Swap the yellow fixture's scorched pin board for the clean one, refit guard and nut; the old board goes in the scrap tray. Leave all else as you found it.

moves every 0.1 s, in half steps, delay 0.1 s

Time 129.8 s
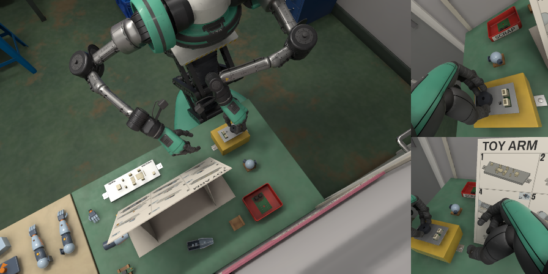C566 R475726343556576532549500413026t515518624i515576625m506543574r490540566l479539559e377696408 L514738362500600500427500568023t515475624i524437626m506437626r490460566l479461559e572682416

L501502502502616499500t500485497i499507498m500506498r500500497e582462554
L500502500502616499500l501500497
L500502500501614502500t499487497r500500497e558466550
L501502502501602502500r500500497l501499497
L503502500501590502500e521456519
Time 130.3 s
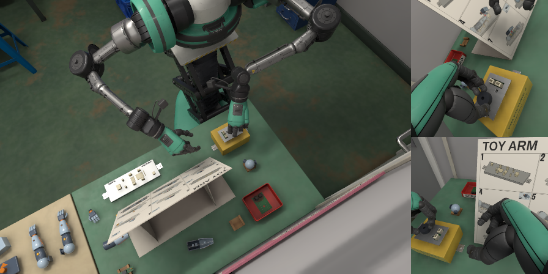C566 R476726343556576532549500413026t515518624i515576625m506543574r490540566l479539559e377696408 L513738362501600501519499598021t515473625i524438625m507436625r490460563l479461557e590673428

L503502500501584502500r500500497l500500498
L502502499500578500500l500500498
L502502499500574500500
L500502497501576502500r500499498l500499498
L500502497501586502500e478576487
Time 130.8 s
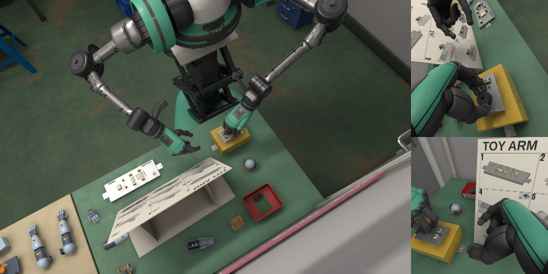C566 R476726343556576532549500413026t515518624i515576625m506543574r490540566l479539559e377696408 L513737362501600500580499559021t515473625i524438625m507436625r490460559l479460553e592667430

L499502498501596502500
L499502498501606502500r499499499l500499499
L497502500503614500500
L497502500503616500500
L497500500503614500500t499489497i499505499m499505498r500499499e400494438
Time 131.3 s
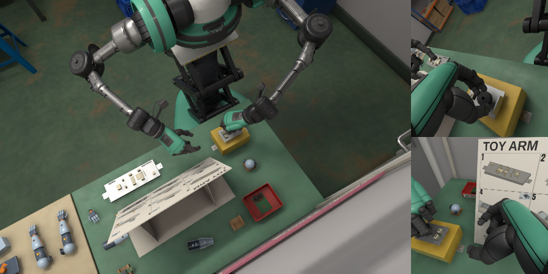C566 R476726343556577532549500413026t515518624i515576625m506543574r490540566l479539559e377696408 L513737362501600500597499476022t515474625i525438625m507437625r490459557l478459551e581680421

L497498500502598499500t499495499i499502499m500502499
L497498500502572499500t500501500i500499500m500499500r500501500
L497498500500506500500r500501501
L497496500500436500500t499502500i500499500m500498500e556504526
L503498500498396501500t500502500i500498500m500497500
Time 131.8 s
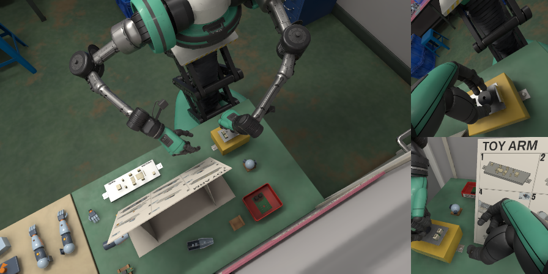C566 R475726343556576532549500413026t515518624i515576625m506543574r490540566l479539559e377696408 L513737362500600499562499422025t516475625i525436626m507436625r490459557l478459551e564679412

L503498500498386501500t500504500i500495500m500495500l500500501e597502559
L502498499500386503500t500502500i499494500m500495500r500500504
L500498500498386504500t500500499i499496500m500497500r500501504l500502505e578480562
L500498500497396503500r500502504l500501503
L501498502498408501500r500500505
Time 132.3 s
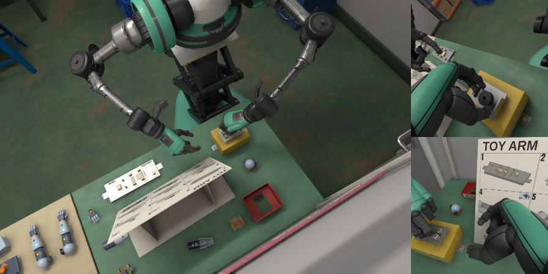C566 R476726343556576532549500413026t515518624i515576625m506543574r490540566l479539559e377696408 L513737361501600500600499509033t515478625i524430626m507430625r490459560l478459553e587678426

L501500502498416501500t500499500l501501503
L500500503498418501500r500499503e518494519
L498498501498418501500r500500502l501501503e510540518
L497498500498414501500e498568513
L502498499498404501500l500500502
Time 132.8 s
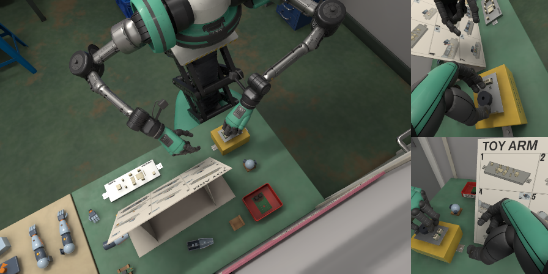C566 R476726343556576532549500413026t515518624i515576625m506543574r490540566l479539559e377696408 L513737362501600500564499576032t515477624i524429626m507430625r490460565l479461558e594676433

L502498499497394500500
L502500499499388498500
L500500500499384498500t500497500i500504500m500504500e429536447
L500502500499384498500t500496500i500506500m500505500
L500502500499388498500t500496500i500506500m500505500e411534450
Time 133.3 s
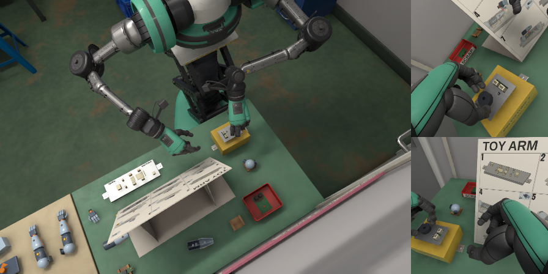C566 R476726343556576532549500413026t515518624i515576625m506543574r490540566l479539559e377696408 L514737362499600500476500597031t515476624i524430626m507431625r490460566l479461560e584688426

L500504503502408499500t500496500i500506500m500505500e424520459
L501504504502434499500t500501500i500506500m500505500e447498469
L501504504502466499500i500506500m500501500
L500502503502488499500t500497499i499502499m499503499
Lt501491498i499503498m499504498r500500498l500499498
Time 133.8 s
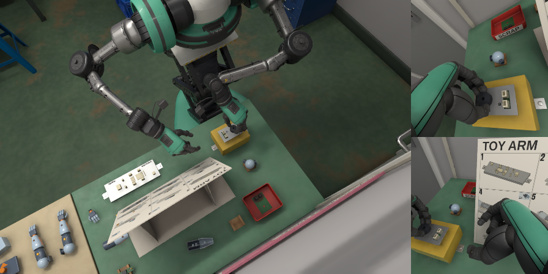C566 R476726343556576532549500413026t515518624i515576625m506543574r490540566l479539559e377696408 L514737362500600499419500558023t515474624i524438626m507436626r490460566l479461560e568691417

L500502503502500499500t501490498r500500497l501500497
L500502503502512499500t501492499l501500497
L501504502502552499500t501493499i499504499m500505498r500500497l501500497
L501504502503592500500t500494499r500500497e577466532
L501504502503610500500
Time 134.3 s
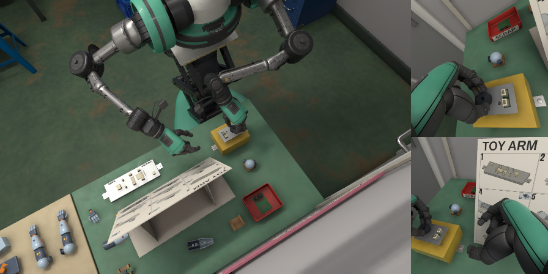C566 R475726343556576532549500413026t515518624i515576625m506543574r490540566l479539559e377696408 L514738362500600499428501569020t516472624i524438625m506436625r490460563l479461556e571690418

L501504502503616500500m500504499r500499498l500499499
L500504500502616499500e576464556
L501504502502614499500
L501504502502606499500
L503506500501596502500e524458516
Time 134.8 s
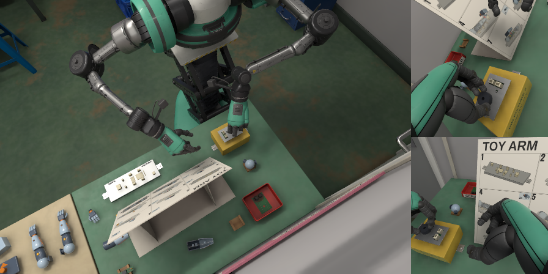C566 R476726343556576532549500413026t515518624i515576625m506543574r490540566l479539559e377696408 L514737362501600500520500598020t516472624i523438625m506437625r490459560l479460554e591680430

L503506500501588502500
L502506499501584502500
L502506499503582500500t498493498m500503499
L500504497501588502500
L500504497501596502500
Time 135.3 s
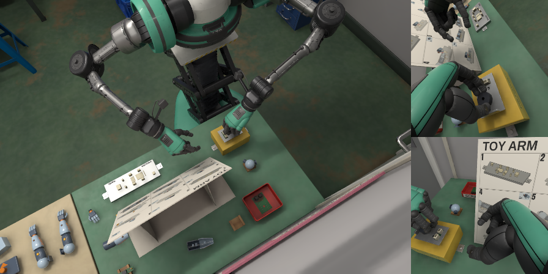C566 R476726343556576532549500413026t515518624i515576625m506543574r490540566l479539559e377696408 L513737362501600500584499554020t516472624i523438625m506437625r490459560l479460554e592674431

L499504498501604502500
L499504498500610500500e430520444
L499504498500614500500
L499504498502616499500t496493498i500503499
L499502498503606500500t498496499i500502499m500501499e403488443
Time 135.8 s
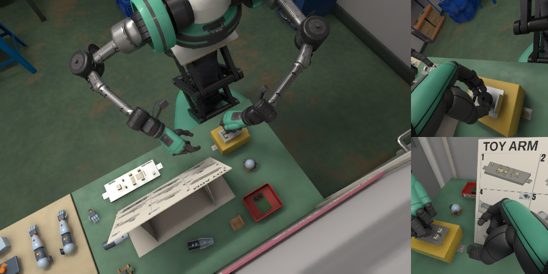C566 R476726343556577532549500413026t515518624i515576625m506543574r490540566l479539559e377696408 L513737362501600499593499464020t516472624i524438625m506437625r490459560l479460554e578680419

L499500498503586500500t500499500i500501500m500501500
L497500500502536499500t500501500i500499500m500499500
L496500498500464500500t500502500i499499500m500499500
L499498498498410501500t499502500i499498500m500497500e582510541
L502498499497388503500t499503500i499497500m500497500
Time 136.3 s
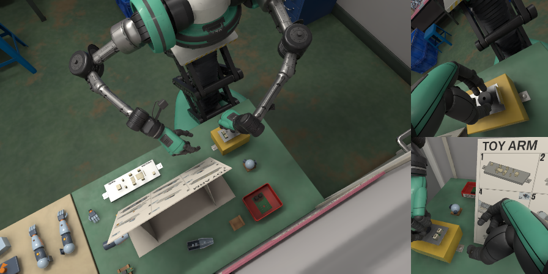C566 R475726343556576532549500413026t515518624i515576625m506543574r490540566l479539559e377696408 L513737362501600500569499428023t517474624i524436625m506436625r490459560l479460554e566679413

L502498499498384501500t499504500i500497500m500496500e595498563
L499498498500384503500t500502500
L500496500497392503500t499500500i500496500m500497500r500500502l500500502
L501498502497404503500i500497500r500501503l500501504e550464541
L503498500497414503500r500502503l500501504
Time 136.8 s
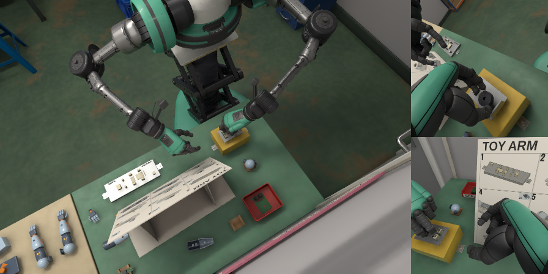C566 R476726343556576532549500413026t515518624i515576625m506543574r490540566l479539559e377696408 L513737362501600500598499520031t516478624i523432626m506431625r490459560l479460555e589678427

L500500500498418501500m500499500r500501503e521482522
L498498501500418503500l500500502e511528519
L498498501498414501500e500564516
L502500499498404501500r500499501
L500496497497394500500r500499501
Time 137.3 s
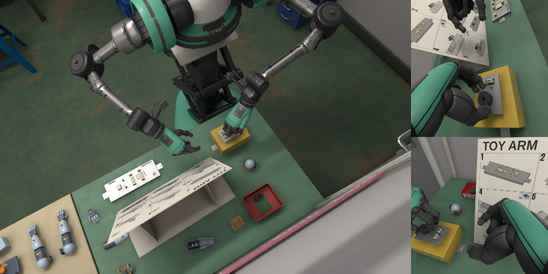C566 R476726343556576532549500413026t515518624i515576625m506543574r490540566l479539559e377696408 L514737362500600500556499583032t516477624i523430626m506430625r490461565l479461559e594679433

L500498497499388498500
L500500500499386498500t499499500i500502500m500501500
L500502500499384498500t499496500i500505500m500505500
L500502500499386498500i500505500e409534448
L500504503499402498500t500496500i500506500m500505500e420522458
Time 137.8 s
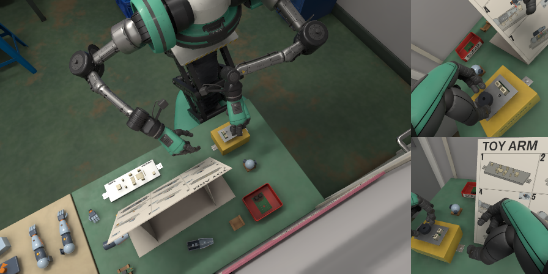C566 R476726343556576532549500413026t515518624i515576625m506543574r490540566l479539559e377696408 L514737362499600500462500592029t515476624i523432626m506431625r490460566l479461560e581691425

L501504504500428497500t500501500i500506500m500505500e443500467
L503506503503494497500i500506500m500505500
L500504500503564497500t500498499i500501499m500501499e554466517
L500504503503604500500t501493499i499503499m500502499r500500499l500500498
L500502503503616500500t500490498i499503498r500500497
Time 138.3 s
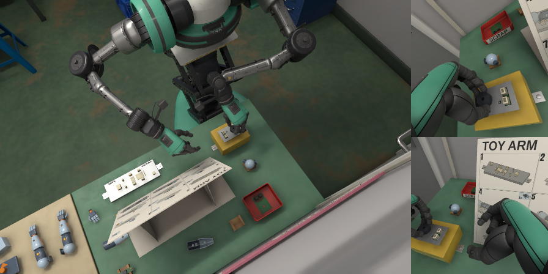C566 R476726343556576532549500413026t515518624i515576625m506543574r490540566l479539559e377696408 L514738361500600499437501577023t515475624i524438626m506437625r490460566l479461560e574690420

L500500500502618499500t500490498i499505498m500503498l501500497
L500502500502618499500t499489498i499506498m500505498r500500497
L500502500502612499500r500500497l501499497
L503502500501604502500
L502502499501596502500r500500497l500500498
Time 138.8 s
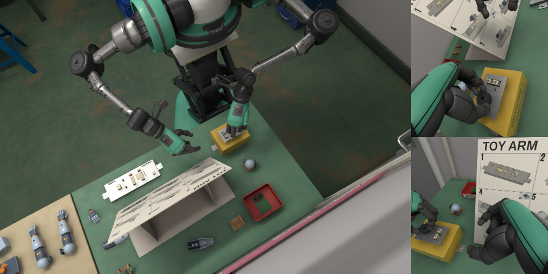C566 R476726343556576532549500413026t515518624i515576625m506543574r490540566l479539559e377696408 L513738362501600501533499594021t516473624i523438625m506436625r491460562l479460556e592682432

L502502499501592502500r499500497l500500498
L500502497500590503500
L500502497500594503500t499489497r500499498l500499498
L499502498500598500500
L499502498500604500500
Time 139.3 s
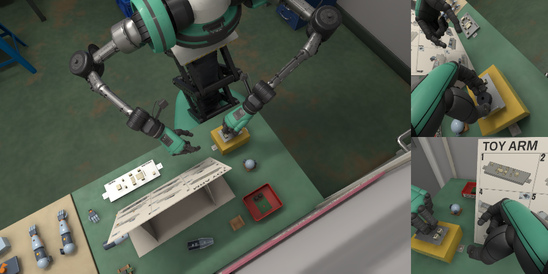C566 R476726343556577532549500413026t515518624i515576625m506543574r490540566l479539559e377696408 L513738362501600500592499538021t516473624i523438625m506437625r490460558l479460553e591680430

L497502497501612502500t498489497m500504499r499499499l500499499e427510441
L497502497501616502500
L499500498501618502500e402486433
L497500500503606500500t499494499i500503500m500502500
L496498498503582500500t500501500i500501500m500501500r501500500l500501500e422478461
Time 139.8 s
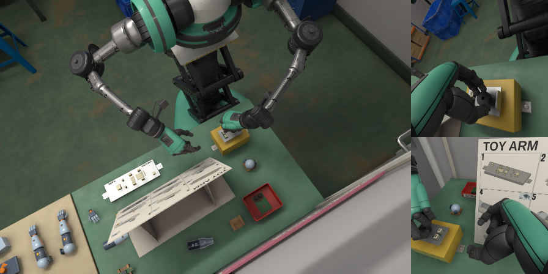C566 R476726343556577532549500413026t515518624i515576625m506543574r490540566l479539559e377696408 L514738362501600500583499444021t516473624i523437625m506436625r490458557l478458552e572681416

L496498498500528500500i500499500m500499500
L497498500498458501500t499502500i499498500m500498500
L499498498497406503500t498502500i499498500m500497500e586510543
L502496499498388501500t499502500i500497500m500497500
L502496499498384501500t500503500m500497500
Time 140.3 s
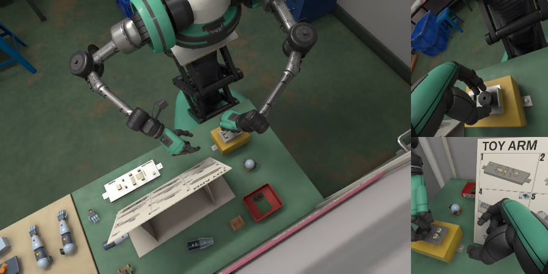C566 R476726343556576532549500413026t515518624i515576625m506543574r490540566l479539559e377696408 L513738362501600500583499444026t516476624i523435626m506435625r491458557l478459552e572680415

L500496500497384503500t500501500i500497500m500497500r500501501l501500501e584490565
L500496500498390504500i500497500r499500503l500500503
L502498499497402503500t499499500r499501503l500501503e550464541
L500500500497410503500m500499500r500501507l501501506e533474530
L498498501498412501500r500501505e522508526
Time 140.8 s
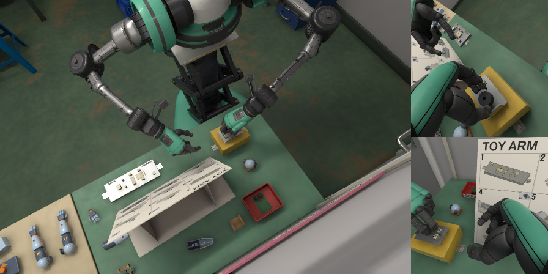C566 R476726343556576532549500413026t515518624i515576625m506543574r490540566l479539559e377696408 L514737361501600500592499539032t516477624i523431626m506431625r490459559l478460554e591676430

L498498501500412503500r500500504l501501504e507552523
L500500500498408501500r500500502e490584516
L502498499497396500500r500500502
L502498499497386500500
L502498499497384500500
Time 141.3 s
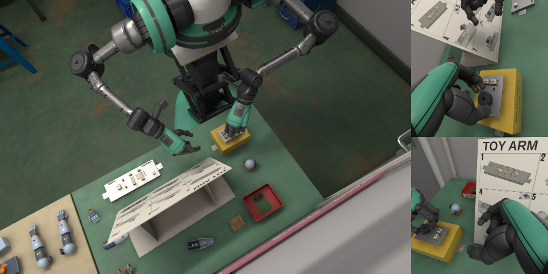C566 R476726343556577532549500413026t515518624i515576625m506543574r490540566l479539559e377696408 L514737362500600500533500594032t515477624i523430626m506430625r490460565l479461559e591688434

L500502500500384500500t500495500i500505500m500504500
L500504500500384500500i500506500m500505500
L501504502500392497500t500495500i500506500e408530452
L500502503500414497500t500501500i500506500m500505500e427508460
L500502503500440497500t500501500i500506500m500505500e453492469
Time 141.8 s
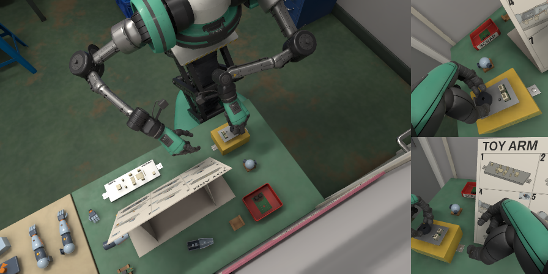C566 R476726343556576532549500413026t515518624i515576625m506543574r490540566l479539559e377696408 L514737362499600499437500578023t515473625i523436626m506435625r490460566l479461559e573698423

L503504503502470499500m499500500
Lt500495499i500502499m500502499r500500499
Lt501491498i499503498m500503498r500500497l500499498
Ll500500497
L500502503503518497500i499505499m500504499r500500497e517480499
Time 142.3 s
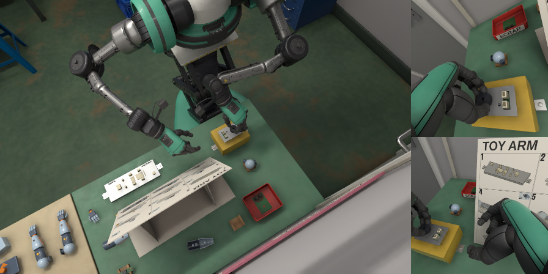C566 R476726343556576532549500413026t515518624i515576625m506543574r490540566l479539559e377696408 L514738362500600499418500558020t515472624i524439626m506436625r490460565l479461559e567697419

L501504502503560497500t500494499i499505499r500500497l500500498e555456509
L501506502504596499500l500499498
L500506503503612500500r500499498
L500506503503616500500
L501506502504618499500
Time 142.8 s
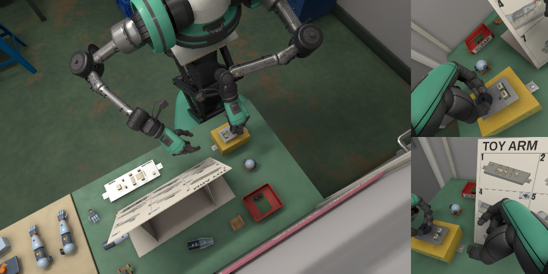C566 R476726343556576532549500413026t515518624i515576625m506543574r490540566l479539559e377696408 L514737361500600499463501593017t516471624i523440625m506438625r490460561l478460555e581689424

L501506502503614500500
L501508502503606500500
L501508502503600500500t500493499i500503499l501500499
L503508500501596502500
L503508500501590502500
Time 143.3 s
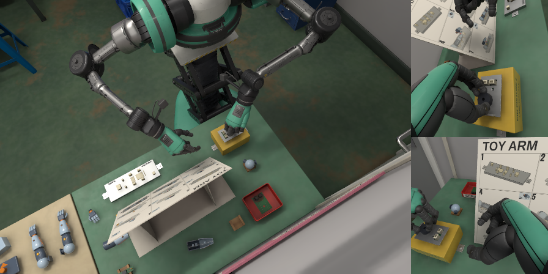C566 R476726343556576532549500413026t515518624i515576625m506543574r490540566l479539559e377696408 L513737362501600501557499582017t516471624i523440625m506438624r490459560l479460555e593681433

L502508499500590500500
L500508497500596500500
L500508497501602502500
L500508500503608500500e435512445
L500508500503614500500e420500436
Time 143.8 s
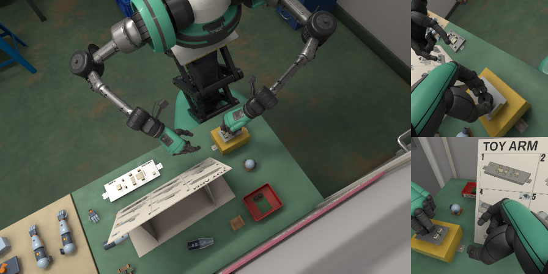C566 R476726343556577532549500413026t515518624i515576625m506543574r490540566l479539559e377696408 L513737362501600500599499512017t518471625i524440625m507439624r490459560l479460554e587683427

L499508498503616500500e408492434
L499506498503614500500i499503499m500501500e402482439
L499504498502594499500t498496498i499500499m500499500r500500501l500500501
L499502498500562500500t497502500i500495500m500495501r500500502l500501502
L497502500501492502500t497506500i500491500m500492501l501502503e505500503
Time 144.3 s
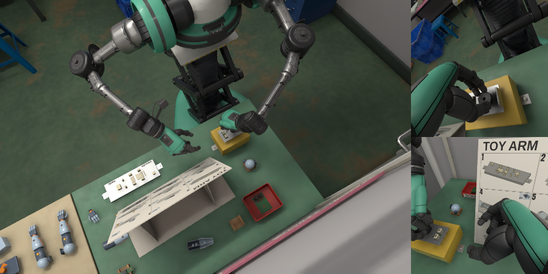C566 R476726343556577532549500413026t515518624i515576625m506543574r490540566l479539559e377696408 L513737362501600500567499425016t518470624i524439625m507438625r490459560l479460554e566680412

L497502500500428503500t497508501i500492500r500500502l500502503e564508532
L502502499498394501500t497508500r500500502l500500502
L503498500497384503500t498506500e598508564
L500496500498384504500t499501500r500500502l500499501
L500496500498386504500t500499500r499500502l500500501e577484561
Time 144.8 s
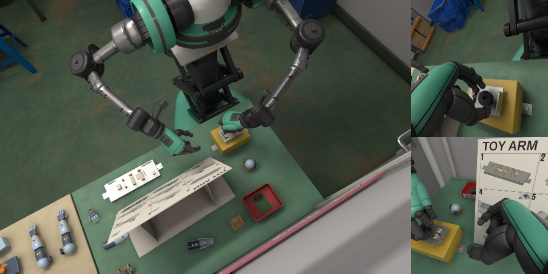C566 R476726343556576532549500413026t515518624i515576625m506543574r490540566l479539559e377696408 L513737362502600500596498472033t515478624i524430625m507430626r490459564l479461558e579681420

L499496498498394504500l500500501
L500496500497404503500
L500498500497412503500e527494529
L498498501498414501500e512536527
L498498501500412503500e497572521
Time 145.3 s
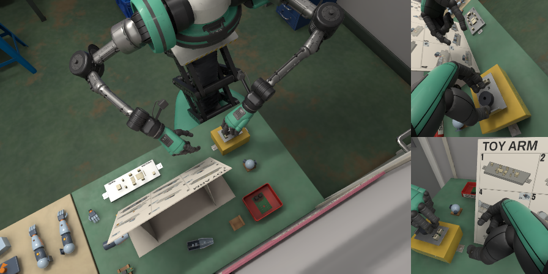C566 R476726343556576532549500413026t515518624i515576625m506543574r490540566l479539559e377696408 L514737361501600500580499559032t515477624i524430625m507430626r490459565l478461559e593676432

L500498500498402501500e482570507
L502502499498390501500
L500498497497384500500
L500500500499384498500t500499500i500501500m500502500
L500502500499384498500t500495500i500504500m500506500e418534446
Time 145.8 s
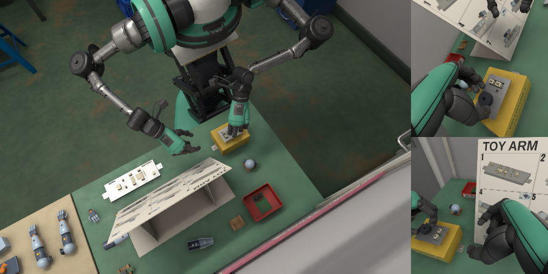C566 R476726343556577532549500413026t515518624i515576625m506543574r490540566l479539559e377696408 L514737362499600500502500600032t515477624i524430625m507430626r490459565l478461559e587692432

L501504502499386498500
L500502503500402497500t500496500i500504500m500506500e417522457
L500504503502428499500t500501500i500504500m500506500e437508469
L501504502502494499500i500504500m500501499
L500506503503564497500i500504500
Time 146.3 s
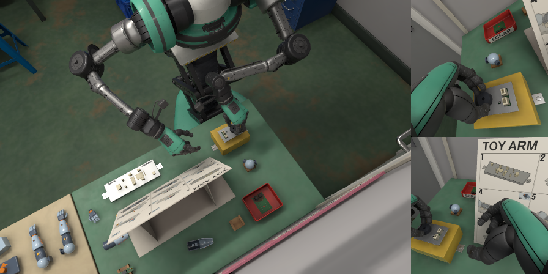C566 R476726343556576532549500413026t515518624i515576625m506543574r490540566l479539559e377696408 L514738362499600499423500564023t515473624i524435625m507436626r490459565l478461559e568698421

L500506503503604497500i500504500e586466537
L500502503503614500500i500502500
L498500501503616500500t500494499m500502500
L498500501503616500500t501490498i499504498m500504499r500500498l501499498e567462548
L498500501503612500500t501487497i499506498m499505498r500500497
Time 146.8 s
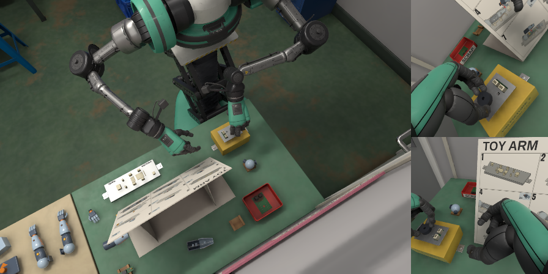C566 R476726343556576532549500413026t515518624i515576625m506543574r490540566l479539559e377696408 L514738361500600500494500600024t515475624i524437626m507436625r490459565l478461559e586691430

L498502501501606502500l501499497
L500502500501600502500r500500497
L500500500501596502500m500504499r500500497l500500498
L499500498501594502500i499507498l500500498
L499500498501596502500r500499497l500500498
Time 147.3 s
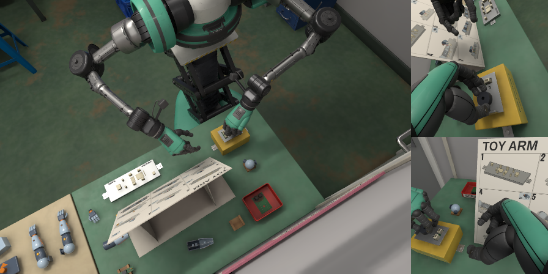C566 R476726343556576532549500413026t515518624i515576625m506543574r490540566l479539559e377696408 L514738362501600500577499563022t515474624i524437625m506437624r490459561l479460556e592683433

L497500500501602502500
L497502500500608500500t499489498r500499497l500499498
L498500501502612499500
L498500501502616499500e411486431
L498500501503616497500t498490497i499506498m500502499r500499499l500499499e404470432
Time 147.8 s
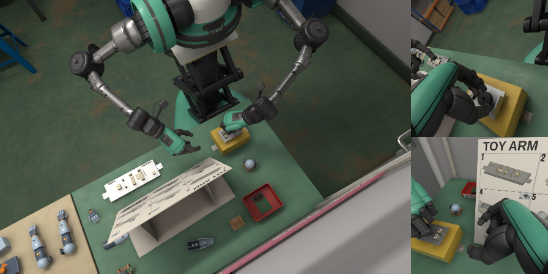C566 R476726343556577532549500413026t515518624i515576625m506543574r490540566l479539559e377696408 L513738362500600499597499476021t516474624i524437625m506438625r490458558l478459553e580686422

L498498501503598497500t499496499i500502499m500501500l500500499
L498496501502570499500t500501500i500499500m500499500r500500501l500500501
L500496500502506499500i500499500r500501501
L500498500502438499500t500502500i500499500m500498500e552506527
L503498500500396500500t500503500i500498500m500497500
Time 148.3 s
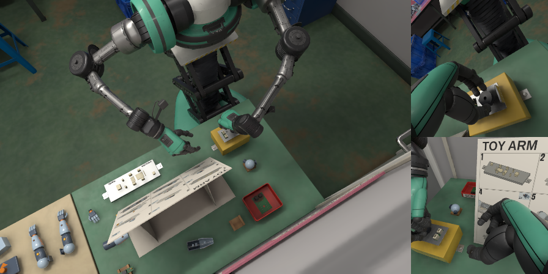C566 R475726343556576532549500413026t515518624i515576625m506543574r490540566l479539559e377696408 L513738362500600499562500422023t516475624i524435625m506438625r490458558l478459553e564681412

L503496500498386501500t500504500i500496500m500496500e600508562
L501496502498384501500i500497500
L500496500498384501500t499500500i500496500m500496500r500500502l501501502
L500496500498392501500t499498500r500502503l501501503e564480554
L502496499497404503500m500497501r500501506l500500503
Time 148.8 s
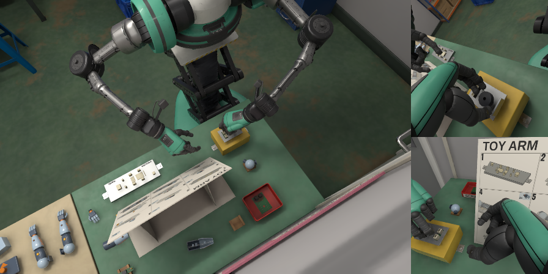C566 R476726343556576532549500413026t515518624i515576625m506543574r490540566l479539559e377696408 L513737362501600500600499509032t516479624i524431625m506433625r490459558l478459553e586683427

L501498502497410503500l500500503
L500500503498412501500e513522525
L497498503498410501500r500500502e495566522
L500500500498400501500r500500502l500500501e479574510
L502500499498390501500
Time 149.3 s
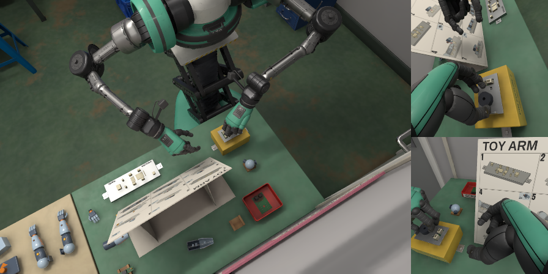C566 R476726343556576532549500413026t515518624i515576625m506543574r490540566l479539559e377696408 L514737362500600500560500580032t515477624i524430625m506430626r490460564l478460558e593685435

L500500497498386501500
L499500498499384498500t500499500i499502500m500502500l501501502
L500502500499384498500t500495500i499505500m500505500e417534445
L501502502499384498500i500505500m500506500l501501501
L501504502500400497500t500495500i500505500m500506500e416524456
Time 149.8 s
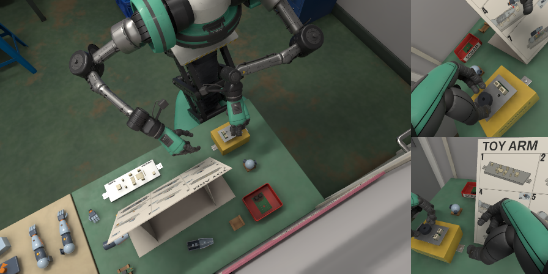C566 R476726343556577532549500413026t515518624i515576625m506543574r490540566l479539559e377696408 L514737362499600499464500593029t515475624i524431625m506432626r490460566l479461560e579697427

L501504504502422499500t500498500i500505500m500506500e435502463
L501502504502452499500t500501500i500505500m500501500
Li500503500
Lt501494499i500501499m500503498r500500499
Lt502491498i499502499m500505498r500500497l500500498
